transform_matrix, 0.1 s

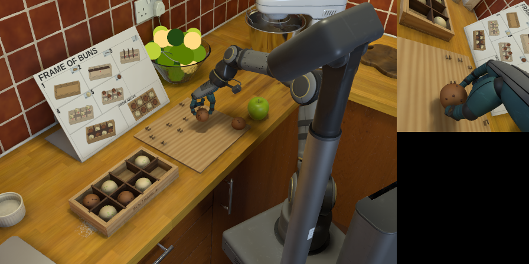R 540 31 90, 0 0 -100, 40 91 0, 24, tips 13 13 105, 13 63 105, 5 36 56. Base. Camera -422 614 927, 67 -39 -63, -51 -86 0
matrix: -0.915 0.404 0.001 0.540 0.404 0.915 0.001 0.031 0.000 0.001 -1.000 0.090; gripper: 0.024; thumb: 0.013 0.013 0.105; index: 0.013 0.063 0.105; middle: 0.005 0.036 0.056
base: 0.000 0.000 0.000

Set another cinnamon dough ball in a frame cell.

matrix: -0.915 0.403 0.000 0.520 0.403 0.915 0.002 0.106 0.001 0.002 -1.000 0.089; gripper: 0.009; thumb: 0.013 0.017 0.104; index: 0.013 0.059 0.104; middle: 0.005 0.036 0.057
